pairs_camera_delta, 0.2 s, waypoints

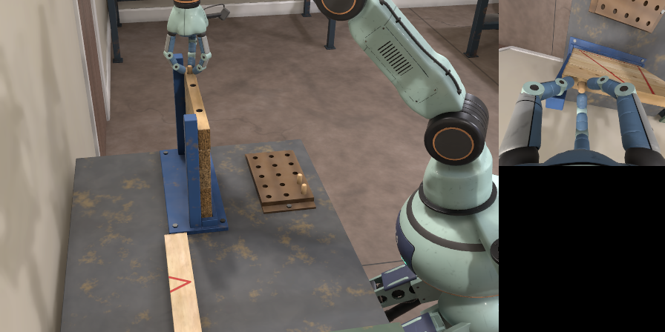R -139 -231 1435, -1 83 55, -8 55 -83, 23, tips 0 -22 145, 16 9 145, -15 9 144. Base. Camera 876, 1 -83 -56

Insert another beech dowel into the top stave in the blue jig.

position x=+1 y=-13 z=-9 grip=-6 thumb thumb_x=+0 thumb_y=+3 thumb_z=+0 index index_x=-2 index_y=-2 index_z=-1 middle middle_x=+3 middle_y=-2 middle_z=-1 | base forward=+0 left=+0 turn_left=+0.0
